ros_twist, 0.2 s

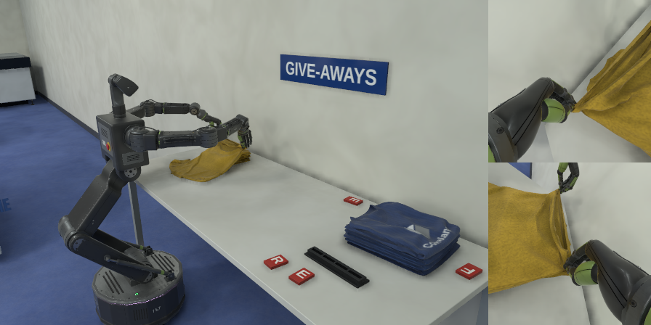R 662 -172 129, 18 2 -98, 52 85 11, 0, tips 15 54 118, 21 56 125, 3 57 126, -12 50 121, -28 52 110. L 689 168 131, 16 -7 -98, -92 34 -17, 0, tips 15 -53 119, 22 -56 126, 3 -53 124, -13 -49 121, -28 -51 109. Base. Camera -569 -2020 828, 52 78 -34, 83 -56 -3

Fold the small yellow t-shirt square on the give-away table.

right_twist: {linear: {x: 0.032, y: 0.007, z: -0.019}, angular: {x: 0.01, y: -0.13, z: -0.07}}
right_gripper: {position: 0.000}
right_thumb: {thumb_x: 0.000, thumb_y: 0.000, thumb_z: 0.000}
right_index: {index_x: 0.000, index_y: 0.000, index_z: 0.000}
right_middle: {middle_x: 0.000, middle_y: 0.000, middle_z: 0.000}
right_ring: {ring_x: 0.000, ring_y: 0.000, ring_z: 0.000}
right_little: {little_x: 0.000, little_y: 0.000, little_z: 0.000}
left_twist: {linear: {x: 0.037, y: 0.006, z: -0.021}, angular: {x: -0.05, y: -0.12, z: 0.04}}
left_gripper: {position: 0.000}
left_thumb: {thumb_x: 0.000, thumb_y: 0.000, thumb_z: 0.000}
left_index: {index_x: 0.000, index_y: 0.000, index_z: 0.000}
left_middle: {middle_x: 0.000, middle_y: 0.000, middle_z: 0.000}
left_ring: {ring_x: 0.000, ring_y: 0.000, ring_z: 0.000}
left_little: {little_x: 0.000, little_y: 0.000, little_z: 0.000}
cmd_vel: {linear: {x: 0.000, y: 0.000}, angular: {z: 0.00}}
